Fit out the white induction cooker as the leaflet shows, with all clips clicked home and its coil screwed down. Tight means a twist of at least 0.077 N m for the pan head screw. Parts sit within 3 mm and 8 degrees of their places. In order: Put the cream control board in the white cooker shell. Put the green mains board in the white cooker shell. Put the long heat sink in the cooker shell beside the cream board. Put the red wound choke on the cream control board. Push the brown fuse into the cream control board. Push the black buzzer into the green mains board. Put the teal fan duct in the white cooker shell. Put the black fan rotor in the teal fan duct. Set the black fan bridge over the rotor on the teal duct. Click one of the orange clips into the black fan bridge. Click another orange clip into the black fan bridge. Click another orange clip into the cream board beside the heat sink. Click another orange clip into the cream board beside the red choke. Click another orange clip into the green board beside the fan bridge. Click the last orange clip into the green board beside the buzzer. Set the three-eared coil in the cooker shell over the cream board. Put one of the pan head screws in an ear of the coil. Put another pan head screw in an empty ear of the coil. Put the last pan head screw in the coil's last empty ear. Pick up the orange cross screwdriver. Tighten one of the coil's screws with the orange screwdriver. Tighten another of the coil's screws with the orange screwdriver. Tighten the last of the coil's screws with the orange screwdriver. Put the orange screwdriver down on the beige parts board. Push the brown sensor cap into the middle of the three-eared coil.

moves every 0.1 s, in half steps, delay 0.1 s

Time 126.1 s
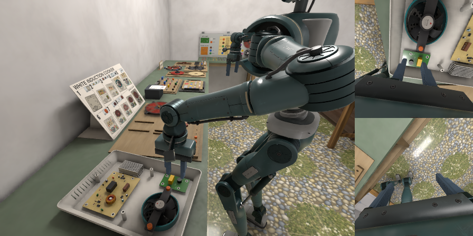C528 R591577548501600500566500575110e664507558 L500607358500600501407499536037e557520321

L543500598500502500500e457506510
L543500600502502500500e447508513
L541500601502504500500e434512520
L541502597e414502530
L538504585500502500500e403490541
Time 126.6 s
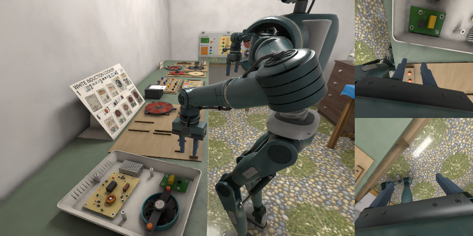C528 R591577548500600500566500575110e664507558 L512607384499600501408499540037e544522324

L527520556e419490540
L513532527e443492531
L505526508502500498500
hold
hold
